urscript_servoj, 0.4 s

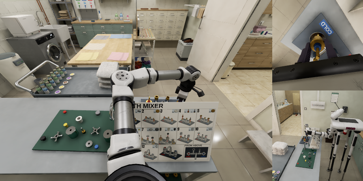R joints -14 99 95 91 81 84 45, 716 -285 946, 0 0 -100, -86 51 0, 38. Torso joints 662. Base. Camera 254 0 1461, 75 0 -66, 0 -100 0
servoj([-0.2530, 1.7351, 1.6650, 1.5884, 1.4058, 1.4724, 0.7874])
rq_move(166)
set_torso([0.662])
set_base([0.000, 0.000, 0.0000])

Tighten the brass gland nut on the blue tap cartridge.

servoj([-0.2547, 1.7346, 1.6634, 1.5926, 1.4064, 1.4730, 0.8067])
rq_move(136)
set_base([0.000, 0.000, -0.0003])
